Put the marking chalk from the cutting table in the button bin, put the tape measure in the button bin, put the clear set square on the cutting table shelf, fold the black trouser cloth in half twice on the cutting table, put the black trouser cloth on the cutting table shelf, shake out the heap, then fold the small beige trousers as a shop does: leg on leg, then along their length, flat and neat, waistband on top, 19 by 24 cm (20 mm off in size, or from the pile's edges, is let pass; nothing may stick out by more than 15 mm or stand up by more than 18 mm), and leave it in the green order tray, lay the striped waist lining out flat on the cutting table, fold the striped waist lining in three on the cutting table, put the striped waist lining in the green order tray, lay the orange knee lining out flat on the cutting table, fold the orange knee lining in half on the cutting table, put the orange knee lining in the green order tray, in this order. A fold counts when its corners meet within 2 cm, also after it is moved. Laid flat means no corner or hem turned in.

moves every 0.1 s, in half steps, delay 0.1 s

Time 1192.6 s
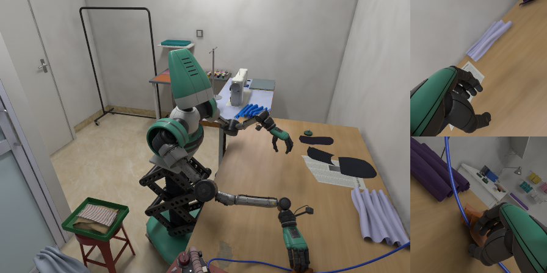C530 R586726395505591459510459409025t515528624i521567625m504567625r487568621l473570609e498689459 L604694543517598488419520555041t515481624i521425625m504425625r487424622l472422609e542701623

Rt501498501
hold
Rt501497501
R500502498
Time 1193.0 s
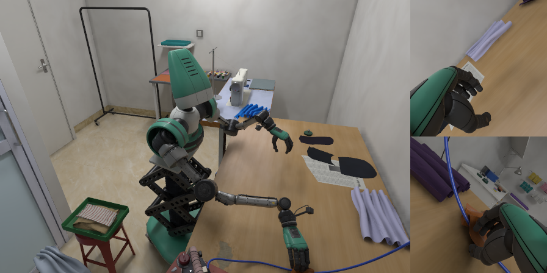C530 R586726395505591459510459409024t514528624i521567626m504567625r487568621l473570609e498689459 L604694543517598488419520555041t515481624i521425625m504425625r487424622l472422609e542701623

R500504496
R500506496t502496501
R500506496
hold
Rt502497500
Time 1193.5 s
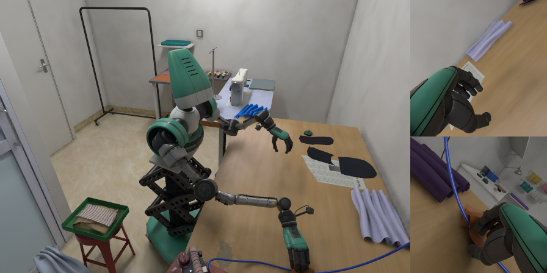C530 R586726394505591459510459409025t514527624i521567626m504567625r487568621l473570609e498689459 L603694544517598488419521555041t515481624i521425625m504425625r487424622l472422609e542701623

Rt502499500i500499500
R500508496t501505500i500495500m500496500r500496500l500495500
R501506494t501504500i500495500
R501506494t500504500i500494500m500496500r500496500l500495500
R499504494t500503500i500494500m500496500r500496500l500495500
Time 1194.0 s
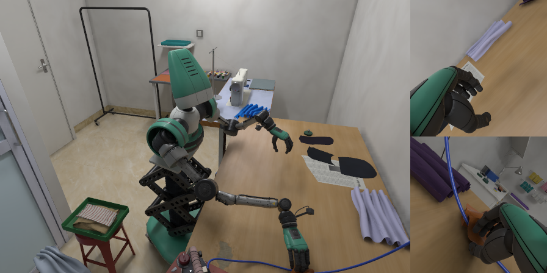C530 R586726394505591460510459409017t515531624i521563626m504564625r487565621l473565609e498689459 L604694544517598488419520555041t515481624i521425625m504425625r487424622l472422609e542701623

R499502494i500494500m500496501r500496500l500495500
R499500492t500502501i500494500m500496501r500496500l500495500
R499498494t500503500i500494499m500495500r500496500l500495500
R500496496t500504500i500494499m500494499r500496500l500495500
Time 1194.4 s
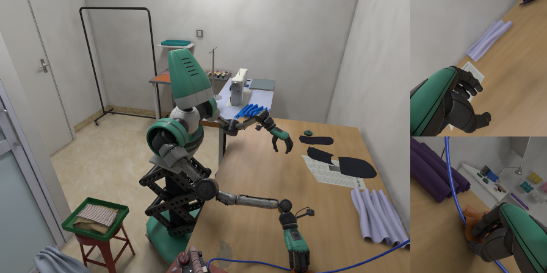C530 R586726393505591459510459409009t515534624i521556626m504559626r487560621l473560609e499688459 L604694543517598488419520555041t515481624i521425625m504425625r487424622l472422609e542701623

R500496496t500505500i500494500m500494500r500496500l500495500
R502494496m500495500r500496500l500495500
Rt499504500i500495499m500495500r500496500l500495500
Rt500505500m500494500r500496500l500495500
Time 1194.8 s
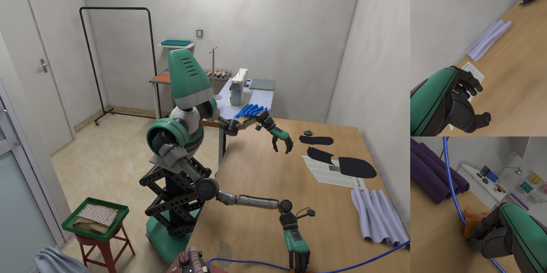C530 R586725392505591459510459409000t515538625i521551626m504553626r487556621l472553609e499687459 L604694543517598488419520555041t515481624i521425625m504425625r487424622l472422609e542701623

Rt500506500m500495500r500495500
Rt500507499r500495500
Rt500508499m500498499r500495500
Rt501510496i499495498m500497498r500496500
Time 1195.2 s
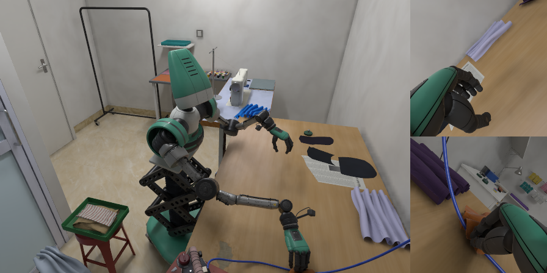C530 R586725392505591459510459409000t515541625i522550626m504548626r487550621l472549609e499687459 L604694543517598488419520555041t515481624i521425625m504425625r487424622l472422609e542701623

Rt502520492i498489496m501494497
Rt504529486i498483493m501491496
Rt504529485i498482492
Rm501492495
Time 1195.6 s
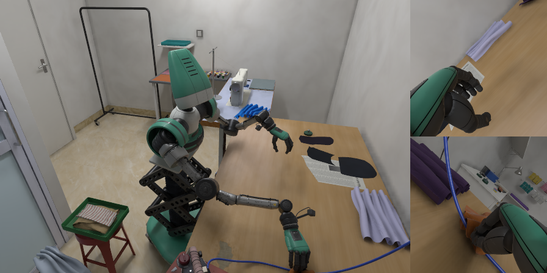C530 R586725392505591459510459409000t513544624i519551626m503546625r487547621l472549609e499687459 L604694543517598488419520555041t515481624i521425625m504425625r487424622l472422609e542701623

Rt505527486
Rt505526487
R498494500m502493496
R498484502
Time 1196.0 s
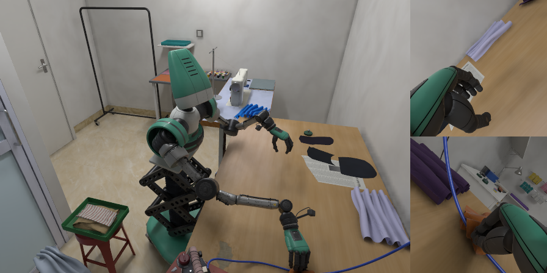C530 R586725392505591459510459409000t514546623i520552626m503546625r487547621l472549609e499687459 L604694543517598488419520555041t515481624i521425625m504425625r487424622l472422609e542701623

R498476502
R498474504
R498476504
R500476504
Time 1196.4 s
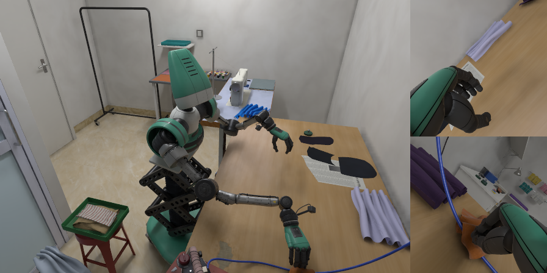C530 R586721392505591459510459409000t514546624i520552626m505547625r487547621l472549609e498687458 L604694543517598488419520555041t515481624i521425625m504425625r487424622l472422609e542701623

R500482502
Rt501497501i501498499m499504500r500504500l500504500
hold
Rt501500500i500496499m499502500
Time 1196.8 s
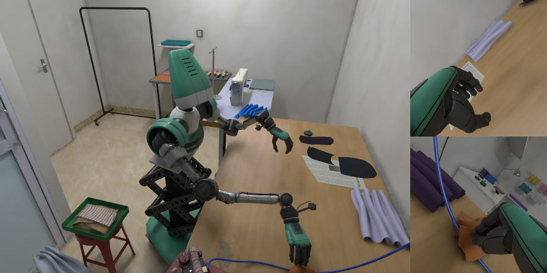C530 R586718393505591459510459409000t515544624i521553626m504548625r487548621l472551609e498687457 L604694543517598488419520555041t515481624i521425625m504425625r487424622l472422609e542701623

Rt501511496i499491497m500498499l500501500
Rt501508497i499493498m500499499
Rt500502500i500497499m500501500
Rt500500499
